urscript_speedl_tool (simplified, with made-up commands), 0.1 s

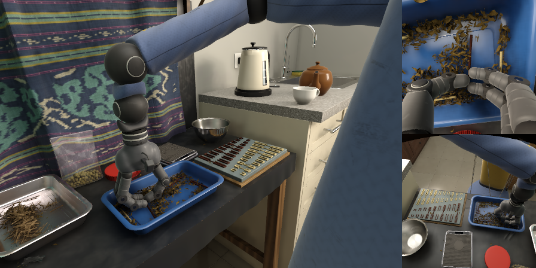R -166 380 526, 0 100 0, -86 0 -51, 0, tips 0 -10 159, 15 8 160, -15 9 160. Base. Camera 385, -1 34 94, 100 4 0

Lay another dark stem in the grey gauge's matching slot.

speedl(in_tool([0.000, 0.000, 0.000, 0.00, 0.00, 0.00]), a=5)
rq_move(255)
set_thumb([0.000, 0.000, 0.000])
set_index([0.000, 0.000, 0.000])
set_middle([0.000, 0.000, 0.000])
set_base([0.000, 0.000, 0.00])
